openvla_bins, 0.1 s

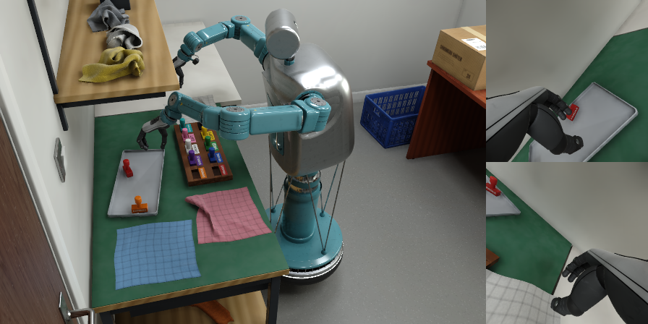R -314 -343 2024, -1 79 61, -99 9 -13, 44, tips 15 17 125, 22 76 125, 4 77 125. L -334 -61 1690, -5 80 60, 100 2 6, 44, tips 15 -17 124, 22 -76 126, 5 -76 125. Base. Camera 1901, 1 -79 -61

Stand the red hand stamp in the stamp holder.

128 128 128 128 128 128 116 128 128 128 128 128 128 128 128 128 113 130 125 127 134 133 119 128 128 128 128 128 128 128 128 128 128 128 128
